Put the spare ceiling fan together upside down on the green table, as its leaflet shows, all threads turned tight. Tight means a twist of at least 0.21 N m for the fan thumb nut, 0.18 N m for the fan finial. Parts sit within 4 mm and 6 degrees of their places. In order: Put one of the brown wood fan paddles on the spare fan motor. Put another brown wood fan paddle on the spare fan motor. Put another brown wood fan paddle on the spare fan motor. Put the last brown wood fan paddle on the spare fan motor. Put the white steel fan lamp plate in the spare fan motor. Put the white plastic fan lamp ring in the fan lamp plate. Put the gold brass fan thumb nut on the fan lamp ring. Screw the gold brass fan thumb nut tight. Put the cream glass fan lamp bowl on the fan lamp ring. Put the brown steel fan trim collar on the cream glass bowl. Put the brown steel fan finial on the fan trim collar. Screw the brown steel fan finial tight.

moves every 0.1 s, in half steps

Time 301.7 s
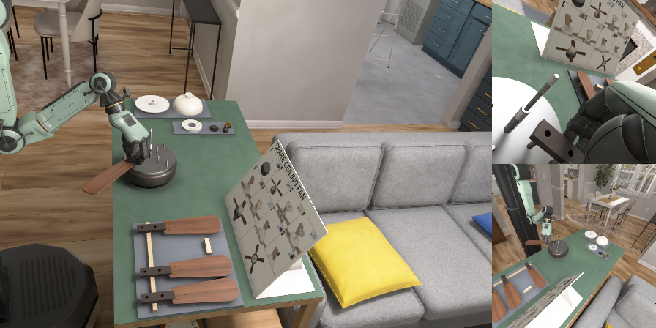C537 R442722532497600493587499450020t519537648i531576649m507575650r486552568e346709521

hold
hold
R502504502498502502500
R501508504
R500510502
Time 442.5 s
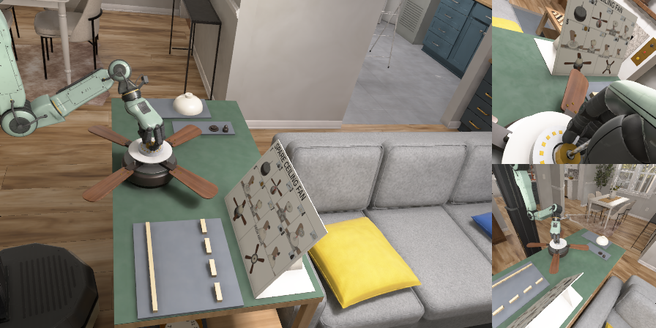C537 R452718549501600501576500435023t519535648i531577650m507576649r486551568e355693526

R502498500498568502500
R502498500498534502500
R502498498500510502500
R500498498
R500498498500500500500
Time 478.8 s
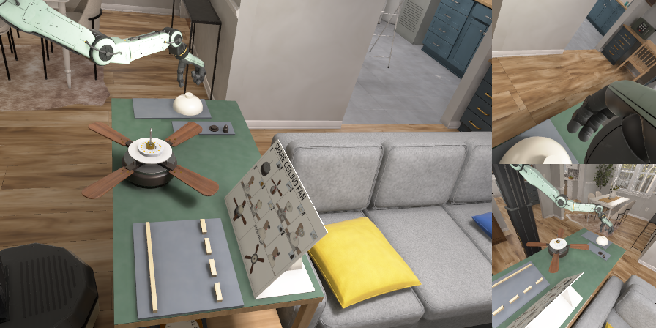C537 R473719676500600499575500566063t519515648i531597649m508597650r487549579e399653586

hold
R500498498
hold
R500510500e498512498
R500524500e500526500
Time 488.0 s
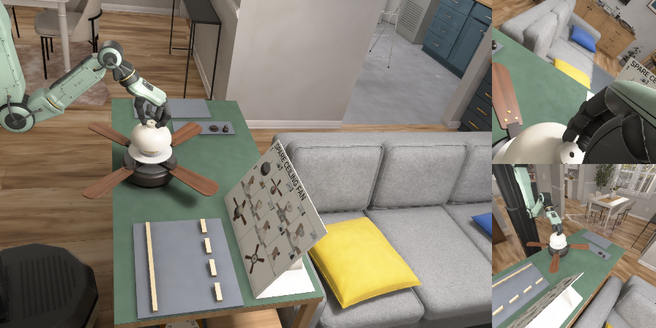C537 R452696549500600498600500509026t520534649i531578649m508579649r487551567e356688524

hold
R500504502498500500500
R498508502498502502500
R498512502
R498514500
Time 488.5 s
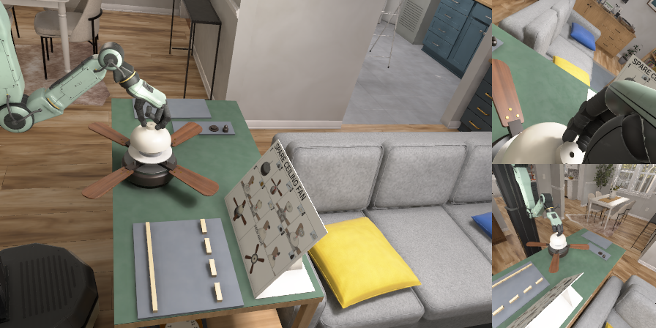C537 R452698550499600497600501508026t520534649i531578649m508579649r487551567e355689524

R498510500
hold
hold
hold
R500518500
R500536500
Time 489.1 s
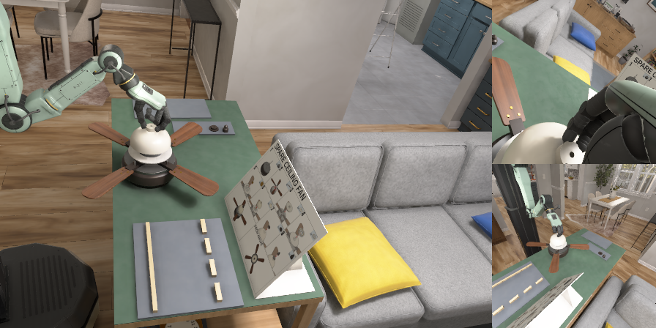C537 R452701550499600497600501508026t520534649i531578649m508579649r487551567e353689524

R500536500
R500528500
R500516500
hold
hold
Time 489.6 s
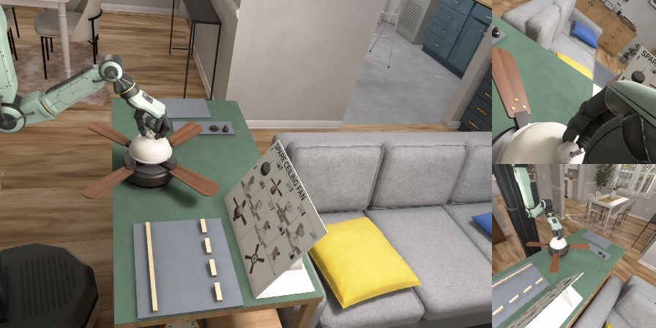C537 R452707550499600497600501508026t520534649i531578649m508579649r487551567e349689523

R500500500t501517496i499493499m499491497
Rt500506499i500498500m500497499
Rt500499500i500501500m500501500
hold
R500498500i500501500m500501500
R500494500t500500499i500501500
R500482500t500498500i500503500m500503500
R500470500t500492500i500507500m500507500r500499503
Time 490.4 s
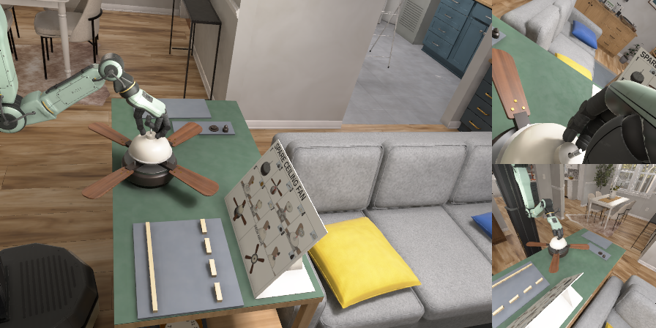C537 R452706550499600497600501508031t520531649i531580650m508581650r487551567e350689523

R500464500t500491500i500509500m500509500r500498507
R500464500i500506500m500506500r500497508
R500478500m500502500r500498507
Rr500499505
hold
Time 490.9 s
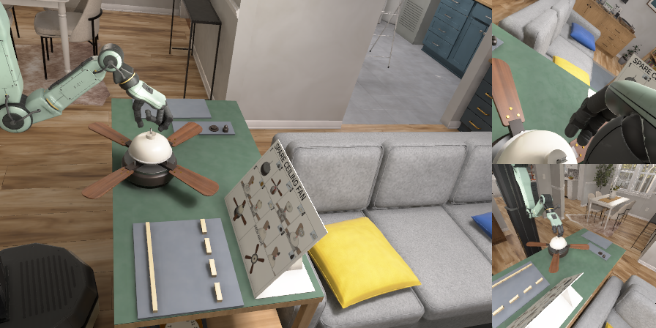C537 R452699550499600497600501508048t520522648i531589650m508590650r487548578e354689524

Rr500500502
hold
Rt500497501i499506502m500495498
Rt500486502i496517502m499480486
Rt500474501i493524501m499465462
Rt500471498i491526497m500471451
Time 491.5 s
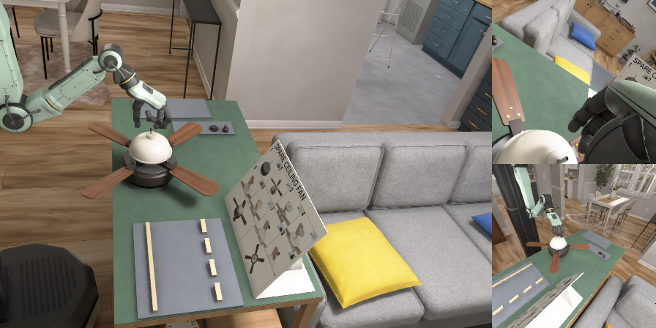C537 R452699550499600497600501508056t519513650i529602652m507575640r487548579e354689524

Rt500479497i493518497m501486459
Ri495510497m501497483
Ri498504499m500499493
Rm500500496
hold
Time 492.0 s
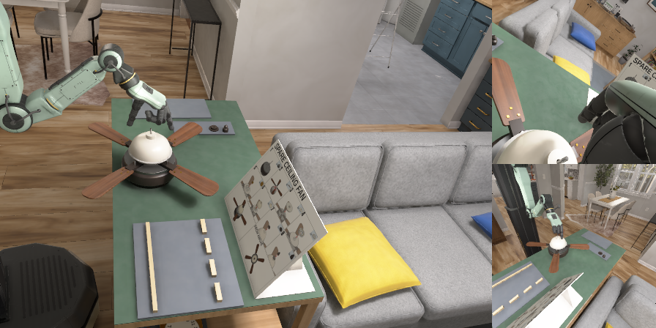C537 R452699550499600497600501508083t519487647i520626648m508552591r487548579e354689524

Rt500503501i500499500
R507500516504496493500t500508501i500496501
R520500539506490483500t500511501i500493501
R532500560507484475500t500512500i500491501
R542500574510482471500t500511500i500490501
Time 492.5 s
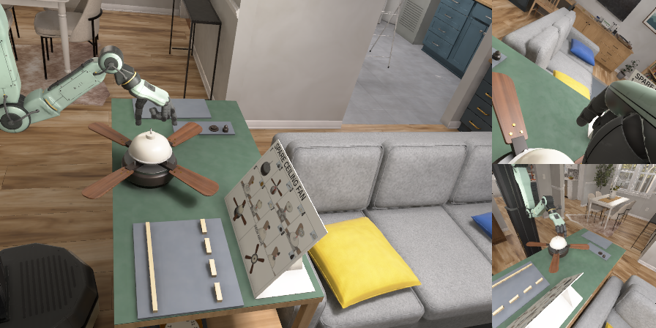C537 R457699557510599501598490515067t519499649i520617650m508552589r487548579e352689524

R546500581512480470500t500511500i500491500
R550500586510480469500t500509499i500490500
R551502590507480477500t501510493i500490498
R553502591505478487500t501511485i500490493
R556504593502478492500t502510483i501490488
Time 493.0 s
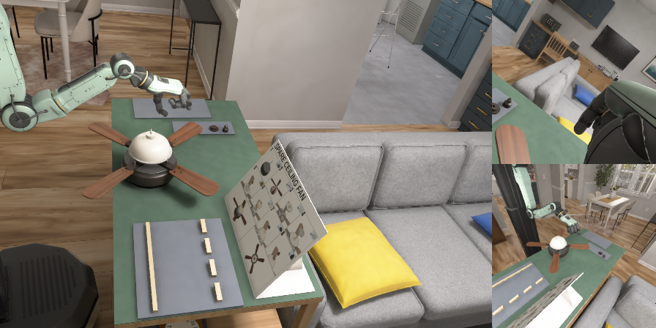C537 R471699581529595511590469531040t520517642i520600647m508552589r487548579e358688527

R558506594501478496500t501504490i502491484
R559510592498478498500t501503494i501496492
R557514591498478498500i501496493
R555518591498478500500t500504497i499499501
R557522589496480501500t500508498i500494501m500500497r500501497
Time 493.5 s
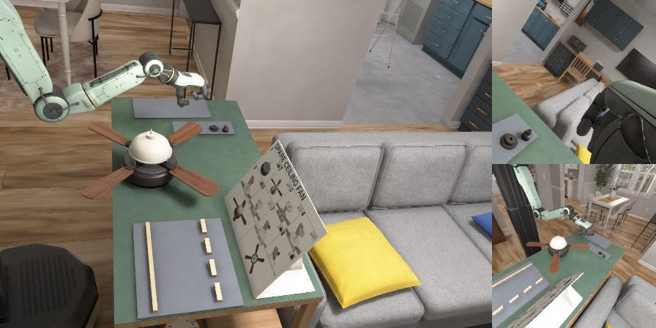C537 R486703607528595515581469550028t522524629i522590632m508552589r487548579e377683539

R554524585494480507500t499499502i500500499m501500500r500501500
R548524575491482512500t500501502i501495497m500500499r500500499
R543524566488484516500t500496500i500502497m500500502r500500502
R537520557488486516500
R531516547491488514500
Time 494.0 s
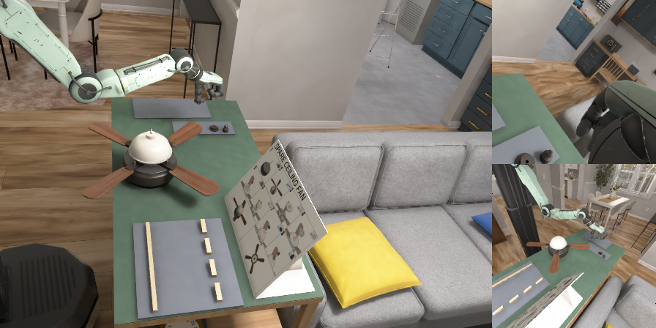C537 R498710625515598510575482564026t521525629i522587630m508552589r487549579e399670554

R528516543491490512500
R526516540491490512500
R523514535492492511500
R522512533494494509500
R515508526496494507500
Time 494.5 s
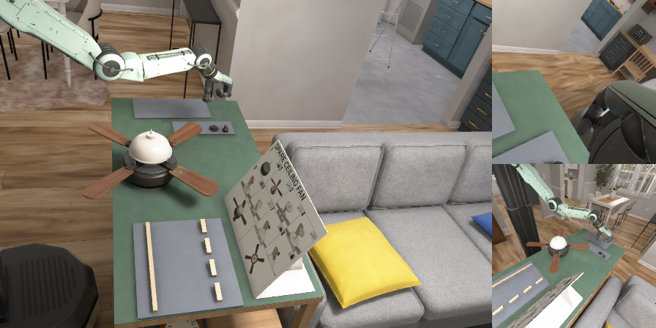C537 R505715637502600501570498571028t522524629i522589630m508552590r487549580e414653565

R508500512497496504500
hold
hold
hold
R502504500
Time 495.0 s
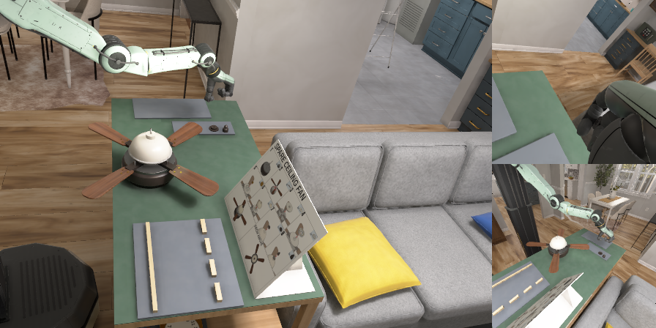C537 R506715638500600500569500573028t522524629i522589630m508552590r487549580e417649567

R502514500e500510500
R500526500e500528500
R500538500e500540500
R500548500e500542500
R500552500e500540500
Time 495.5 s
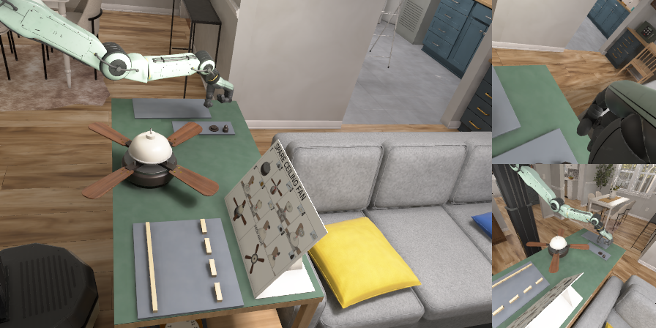C537 R506724638500600500569500573028t522524629i522589630m508552590r487549580e417656567

R500544500e500540500
R500540500e500540500
R500538500e500540500
R500538500e500542500
R500540500e500542500
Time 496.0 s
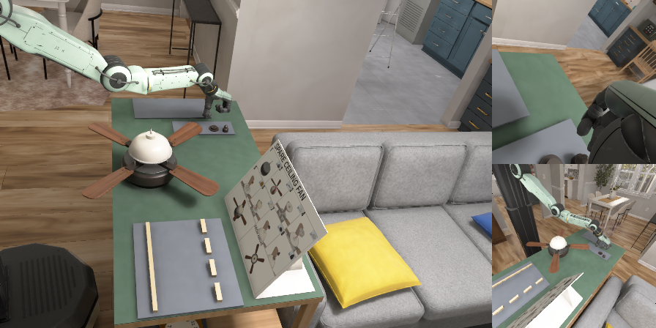C537 R506736638500600500569500573028t522524629i522589630m508552590r487549580e417667567

R500540500e500542500
R500532500e498544498
R500520500e498536498
hold
hold
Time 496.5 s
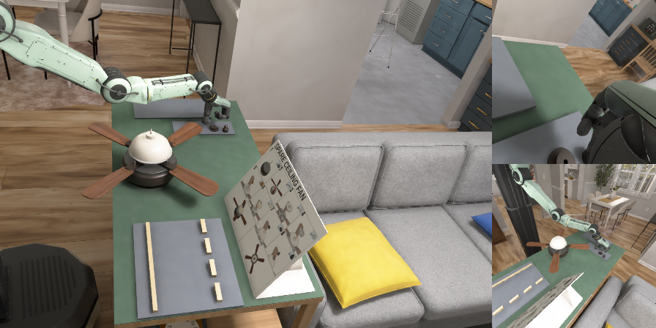C537 R506743638500600500569500573028t522524629i522589630m508552590r487549580e417676567

hold
hold
hold
R503528496
R503554495
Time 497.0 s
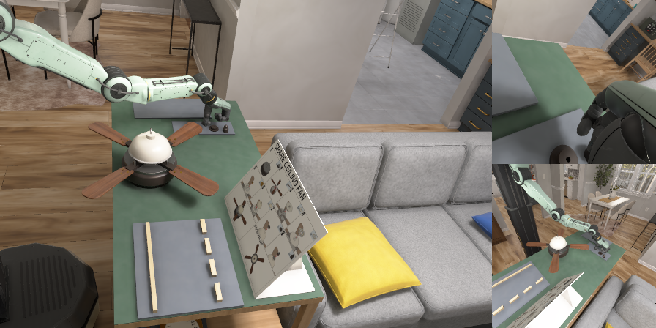C537 R506747638500600500569500573028t522524629i522589630m508552590r487549580e417675567

R501550494
R500528498502502500500
R500514500
hold
hold
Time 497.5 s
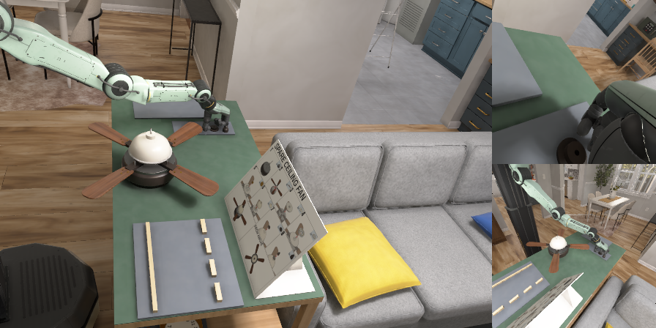C537 R507751638501600501569499572028t522524629i522589630m508552590r487548579e419673568

Rt500502500i500498500
R496512497t501505500i501495500
hold
Rt500504500i500495500
Rt500503500i500495500
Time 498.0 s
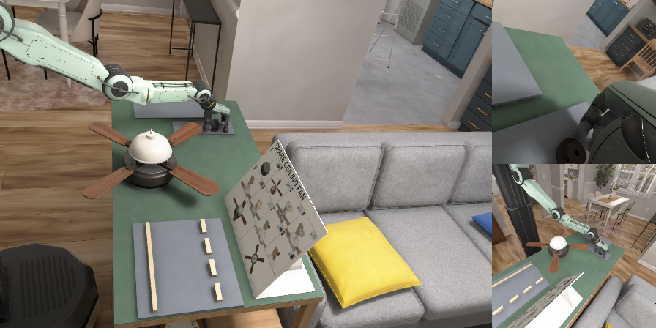C537 R507751638502600501569498572020t522529629i523583630m508552590r487548579e418674567

Ri500495500
Rt500502500i500495500
Rt500502500i500495500
Rt500503500i500495500
Rt500504500i501495500
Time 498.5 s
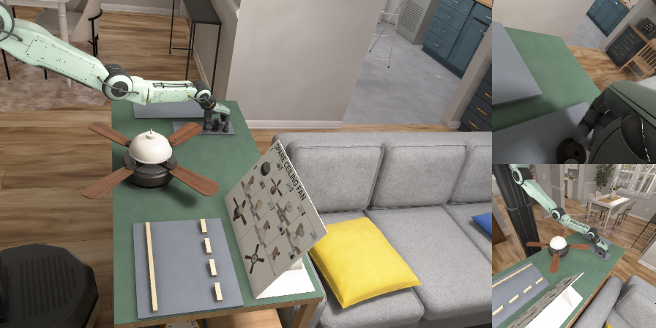C537 R507751638502600501569498572013t522532629i523576630m508552590r487548579e418674567

Rt500504500i501495500
Rt500500499i500499499
Rt500502498i500497498m500500498r500500498
Rt501504498i501495497m500499496r500500496
hold
R495508497t500505498i501493497m500500496r500500496
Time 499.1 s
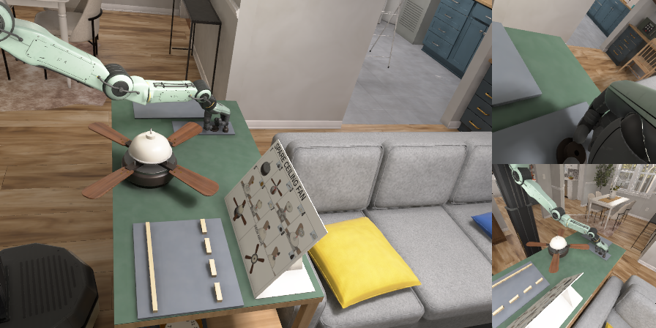C537 R507751638501600501569499572010t523534629i524576631m508552586r487549576e419673567

R496500497m500500496r500500497
R498490500m500500496r500500497
R498478500t500504498i501494498m500500496r500501497
R498472500t500502499i501495499m500500496r500501497
R498472498i501496498m500501497r500501498
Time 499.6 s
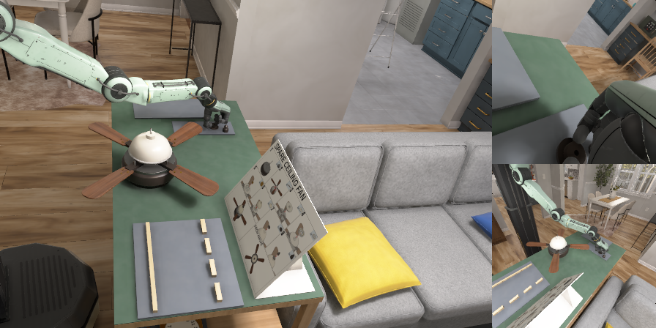C537 R506748638500600500569500572010t523534629i524576631m508552580r487549571e417676567

R500480500t499501499m500501499r500501499
Rm500501501r500501500
Rr500500501
hold
Rt500501499i500497499
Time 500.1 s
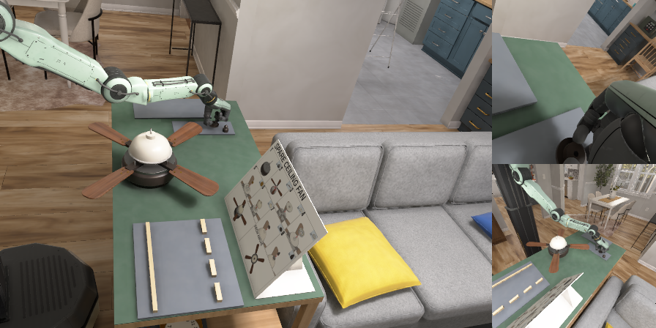C537 R506745638500600500569500572011t522534629i524575631m508553580r487550571e417676566

Ri500499500
Rt500499500i500501500r500500499
hold
Rt500498500i500501500
Rt500496500i499505500m500499504r500499504
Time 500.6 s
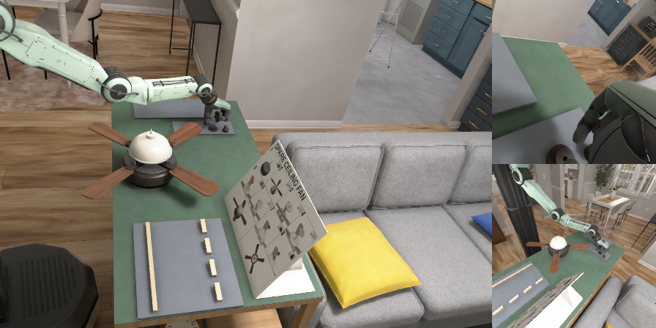C537 R506745638500600500569500572013t522533629i524576631m508553580r487550570e417676566

Rt500493501i499508500m500499506r500499506
Rt500491500i499511499m500500507r500499507
Rt499493500m500500505r500500505
Rt499497499i499505500m500500503r500500503
Rm500500502r500500502
Rt500501500
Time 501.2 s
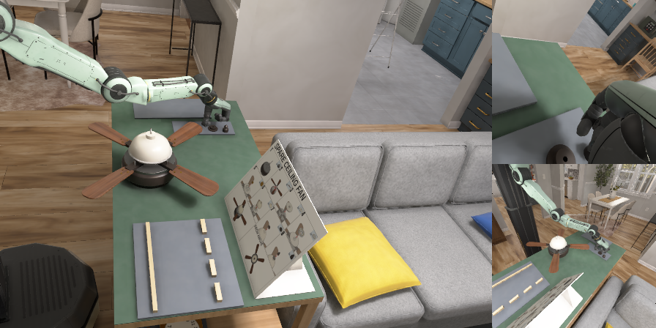C537 R506745638500600500569500572029t522523629i522589630m508552588r487549579e417676566

hold
hold
R496522499
R494542499498498500500
R494538499
R500520500
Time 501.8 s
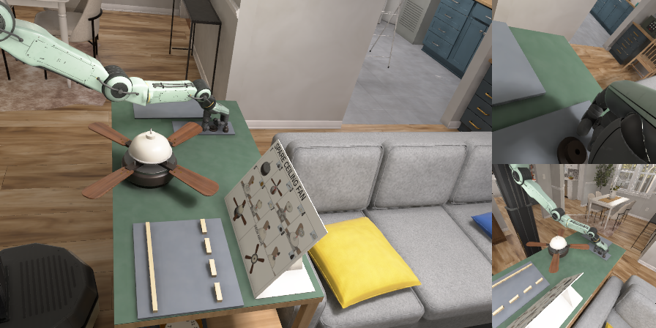C537 R506751638500600500569500573028t522524629i522589630m508552589r487548579e418675567

R498512500
hold
R500506500
hold
hold
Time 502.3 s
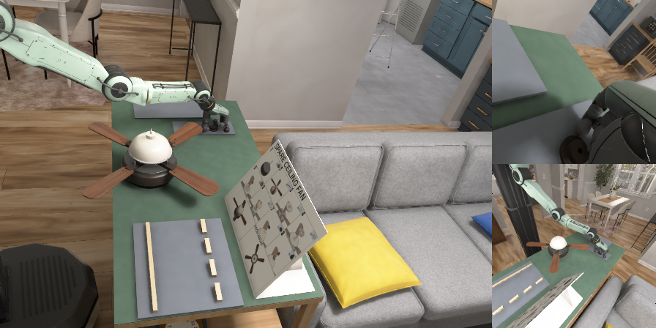C537 R505752638500600500569500573028t522524629i522589630m508552589r487549580e418675567

Rt500504500i500497500
Rt501505500i501495500
Rt500505500
Rt500503500i500495501
Rt500498499i499500500
Rt500501499i500498499m500500499r500500499
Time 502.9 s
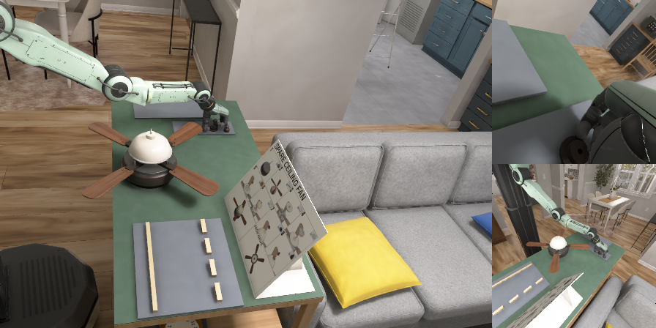C537 R505752638500600500569500573022t522527629i522584630m508552589r487549580e418674567

Rt500502499i500497499m500500496r500500496
hold
R500498498t501504499i501495499m500500496r500500496
R500494500t501505499m500500496r500500497
R500486500i501494498m500500496r500500497
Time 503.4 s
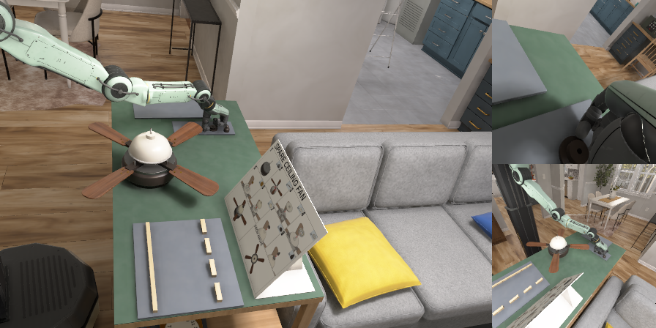C537 R505752637500600499569500573022t523527629i523584630m508552583r487549574e418675567

R500478500t500503499i500496499m500500496r500501497
R500472500i500497499
R500470500m500501499
R500478500
R500490500
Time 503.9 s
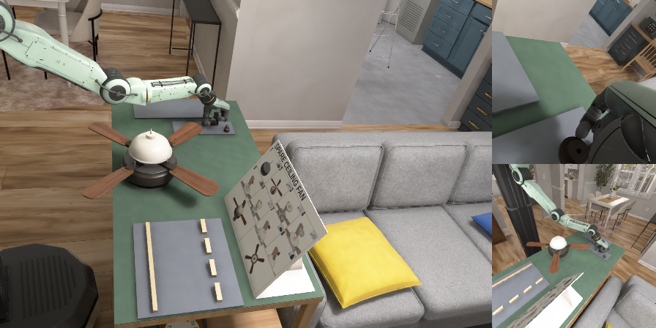C537 R505745637500600500569500573022t523527629i523584630m508553580r487550571e416677566

hold
hold
R500498500
R500488500e500488500
R500472500e500472500
R500460500e500460500
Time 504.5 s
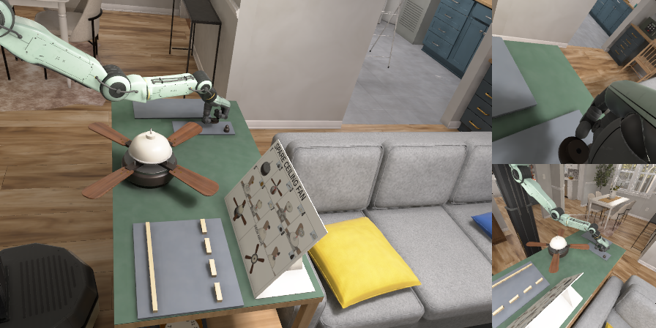C537 R505741637500600499569500573022t523527629i523584630m508553580r487550571e416674566

R500458500e500458500
R500466500e500462500
R500482500e500478500
hold
hold
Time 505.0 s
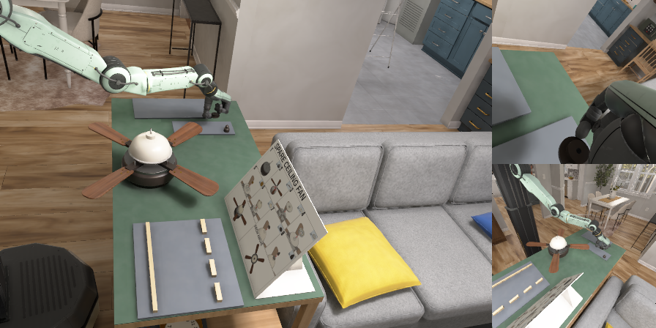C537 R505735637500600499569500573022t523527629i523584630m508553580r487550571e417667566

hold
hold
R494490489505502495500
R488480479508504489500
R483478474508504489500t499503499
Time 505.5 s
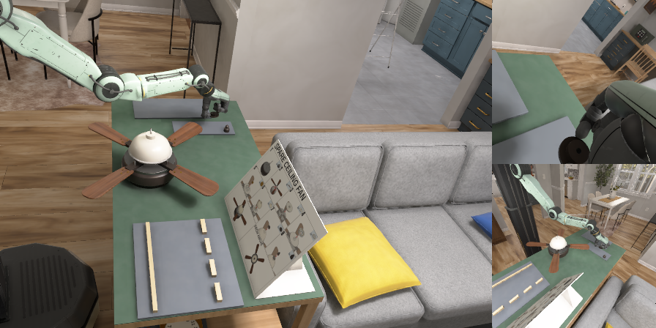C537 R504733635505600503570494571022t523527629i523584630m508553580r487550571e412674563

R483476476508502489500t499504499i501496499
R479474471511504486500t499505498i501495498m500500498r500501498
R477468465512504482500t500505498i501494498m500500497
R473466462512504482500t501506498r500501497
R470460457512506480500i501493498m500500498r500501498
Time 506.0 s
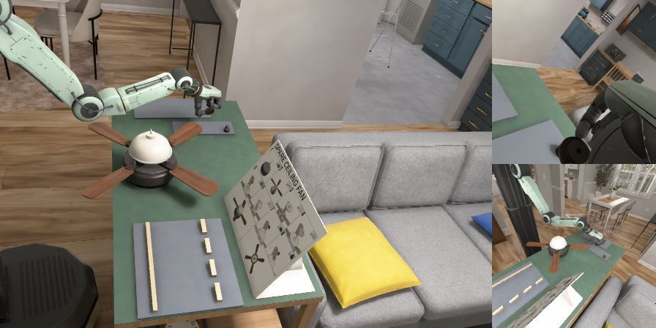C537 R498724626520597514570476567022t522528629i523584631m508553577r487551569e398689552

R468454448513508478500t500506498
R463448443513508478500m500501499
R456442436512508484500
R454440427506510489500
R451444420503512495500
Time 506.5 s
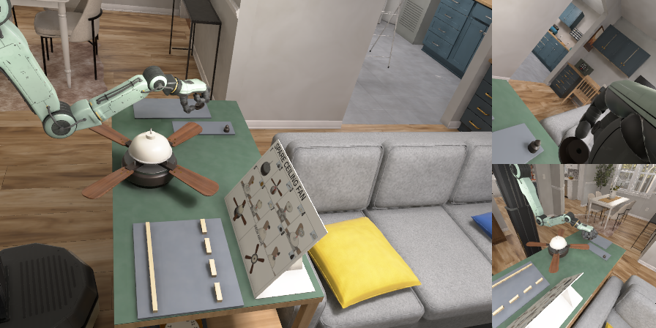C537 R489710611536591520570459559022t522528629i523584631m508554576r487551568e379700539

R450450416500510498500
R449458414500510500500
R447468413500510502500
R445478411498512502500
R443484409497512504500
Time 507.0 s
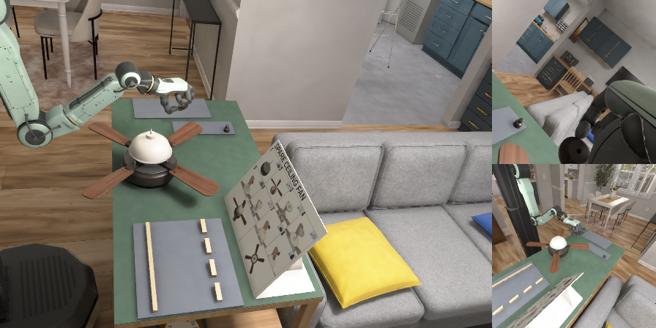C537 R475700587539590517575458551022t522528629i523584631m508554576r487551568e364705529

R446490407497510516500
R450496408497508526500
R455500413495508534500
R459500420494508538500
R463500425496506540500
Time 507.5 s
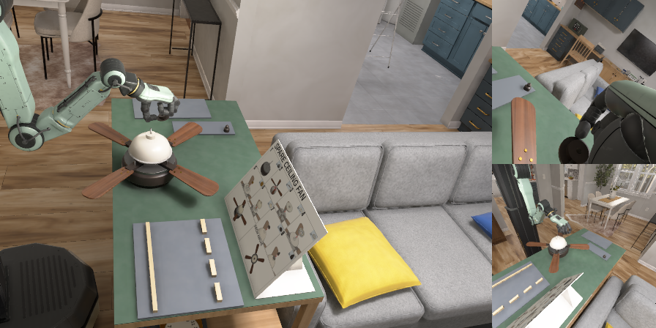C537 R459699560516598512587480545022t522528629i523584631m508554576r487551568e361705525

R465504431498506538500
R473510443499504533500
R480514459499502524500
R490510480
hold
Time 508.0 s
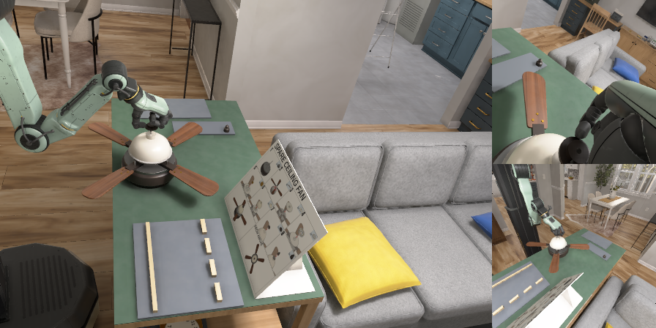C537 R453702549496599512591499542022t522528629i523584631m508554576r487551568e367705523

Rt501505498i501494498r500500499
Rt500503499i500496499r499500500
R500500500500502502500i500497499m500499502r500499502
R498504500m500499503r500499503
R498508502m500499503
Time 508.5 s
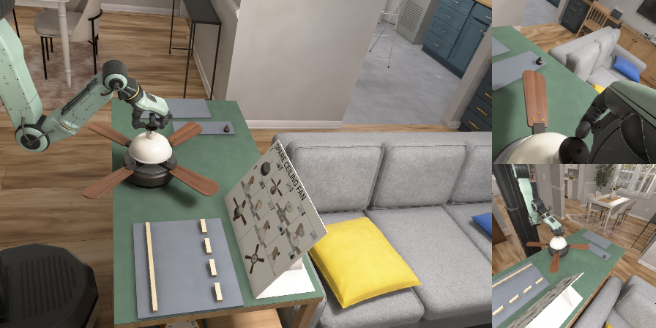C537 R452702549495599511591500542022t522528629i522584631m508553578r486551570e367704523

R498512502498500500500m500500502r500500502
R498514500
R500508500
hold
hold
R500502500
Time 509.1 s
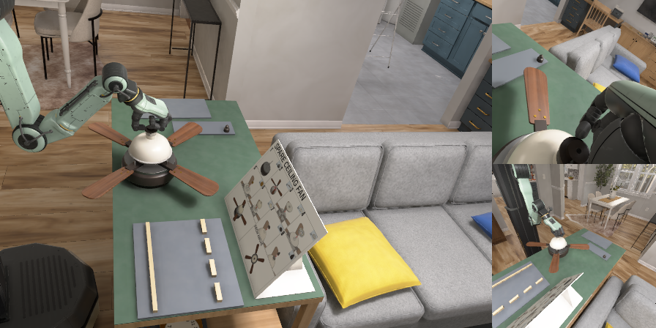C537 R452704550495599511591500542022t522528629i522584631m508553580r486551571e365705523

R500510500
R500520500
R498520500502500500500
R500516500
R500508500
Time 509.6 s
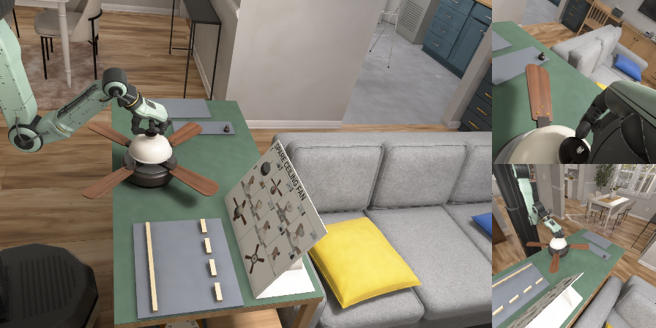C537 R452709550495599511591500542022t522528629i522584631m508553580r486551571e362705523

hold
hold
R500502500500502500500t500502499i500497499m500500501
R500500500t500501500i500499500
Rt500499500i500501500m500500499
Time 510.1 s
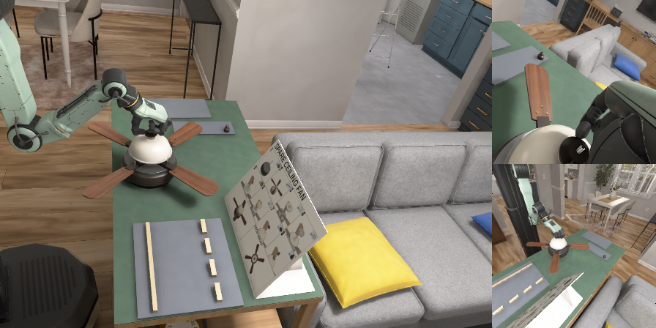C537 R452709550495599511591500541022t522527629i522584631m508553580r486551571e362705523

Rm500500499
R500498500500498500500t500498500i500502500
R500494500t500497500i500504500m500499504r500499503
R500478500t500496500i499505500m500499506r500498505
R500462500m500500507r500499506
R500454500t500499500m500500505r500499505
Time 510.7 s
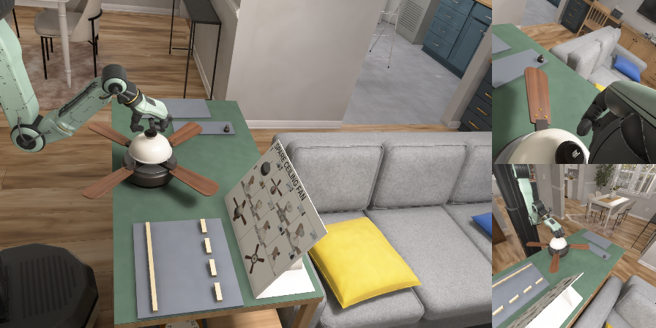C537 R452705550495599511591500542028t522523629i522589631m508552584r486549575e365705523

R500454500m500500504
R500470500
Ri500499500r500500501
hold
hold
Rt500500501i500501502m500500501
